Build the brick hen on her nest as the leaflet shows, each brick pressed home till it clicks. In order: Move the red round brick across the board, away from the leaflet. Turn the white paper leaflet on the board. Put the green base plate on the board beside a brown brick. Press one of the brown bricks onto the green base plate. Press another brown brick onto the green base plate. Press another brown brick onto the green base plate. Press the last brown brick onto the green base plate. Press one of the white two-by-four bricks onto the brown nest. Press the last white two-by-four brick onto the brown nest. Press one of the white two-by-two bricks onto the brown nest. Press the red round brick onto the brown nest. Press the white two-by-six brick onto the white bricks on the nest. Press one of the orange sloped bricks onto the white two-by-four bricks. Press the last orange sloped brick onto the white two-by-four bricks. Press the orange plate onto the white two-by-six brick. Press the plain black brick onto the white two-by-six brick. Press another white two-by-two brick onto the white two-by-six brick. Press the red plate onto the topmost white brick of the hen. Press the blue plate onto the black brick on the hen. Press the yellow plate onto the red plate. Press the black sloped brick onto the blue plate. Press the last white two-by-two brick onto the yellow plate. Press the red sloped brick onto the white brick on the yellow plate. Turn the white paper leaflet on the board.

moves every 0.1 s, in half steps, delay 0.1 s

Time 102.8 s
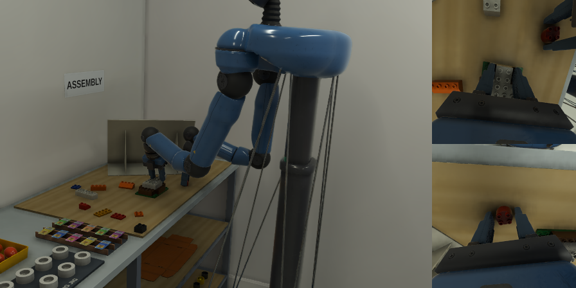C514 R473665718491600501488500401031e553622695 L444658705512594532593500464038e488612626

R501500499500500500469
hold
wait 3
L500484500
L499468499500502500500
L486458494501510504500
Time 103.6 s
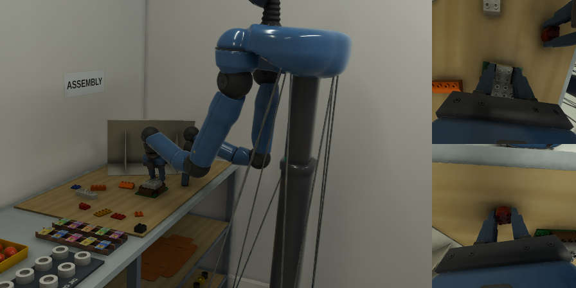C514 R473665718491600501488500401030e553622695 L444655705512594532593500463038e488612626

R500498500 L470460484499520511508
R500488500 L443470473498536518500
R497476497500496500500 L423480462499550525500
R483464483500484500500 L413490457497556527500
R466456468501468499500 L412496455496558528500
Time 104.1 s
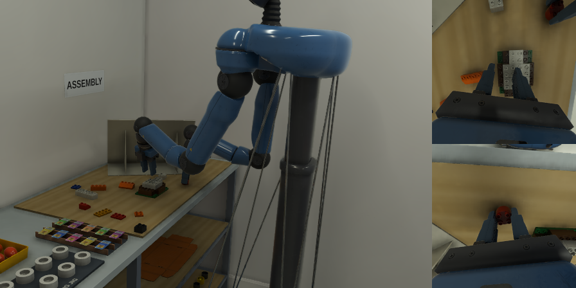C514 R472661718491600501491500400030e551622696 L430647697507596528576514436043e480609627

R453456453501454501500 L412498455494558527500
R442458442501442501500 L412500455491558526500
R438464437501438501500 L412504455491560526500
R437472436500438503500 L412504455490560525500
R437480436499438501500 L412504455489558523500
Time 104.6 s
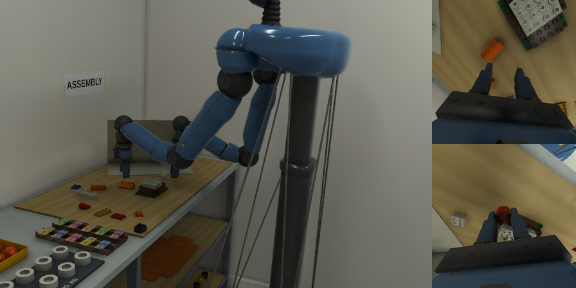C514 R456649701490599497545502411030e536621697 L403648684495598520519520404046e470603626

R436486437500438500500 L413506457486558523500
R436494437500438500500 L415510456486560523500
R438502440499440499500 L416514457486558520500
R448510447499448499500 L426516462486550518500
R459514457499456499500 L439518471488542513500
